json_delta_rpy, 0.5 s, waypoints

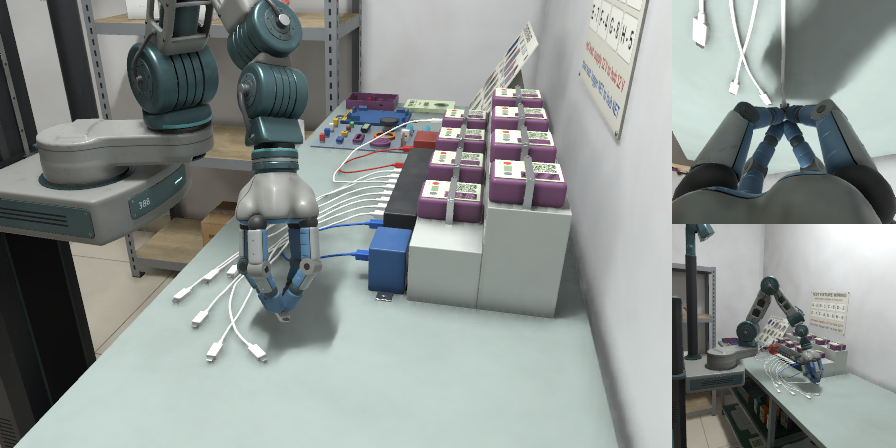R 495 -208 866, 15 -41 -90, 97 -12 22, 3, tips 0 -12 157, 16 0 158, 0 9 157, -10 0 158. Base. Camera 743 -795 1276, -26 86 -44, 96 28 -1

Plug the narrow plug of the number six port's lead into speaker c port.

{"arm": {"position": {"x": -48.9, "y": 170.5, "z": 83.2}, "rotation": {"roll": 3.7, "pitch": -5.0, "yaw": 15.8}, "grip": 0.00, "thumb": {"thumb_x": 0.0, "thumb_y": 8.8, "thumb_z": -4.5}, "index": {"index_x": -13.6, "index_y": 0.0, "index_z": -7.2}, "middle": {"middle_x": 0.0, "middle_y": -12.8, "middle_z": -7.6}, "ring": {"ring_x": 13.1, "ring_y": 0.0, "ring_z": -7.7}}}
